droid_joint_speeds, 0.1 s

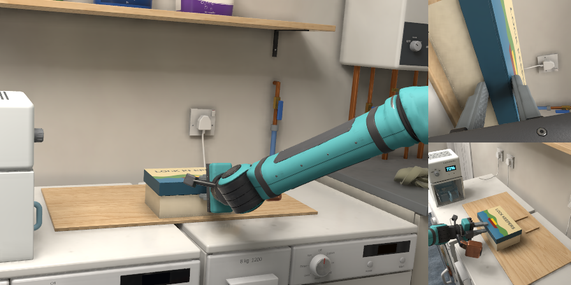R joints -16 -11 131 68 -34 34, 682 56 86, 93 -28 -24, 23 -7 97, 33. Base. Camera -343 864 428, 77 -62 -17, -62 -78 6

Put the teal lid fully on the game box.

[0.00, 0.01, 0.01, -0.03, -0.01, 0.04, 0.77, 0.000, 0.000, 0.00]
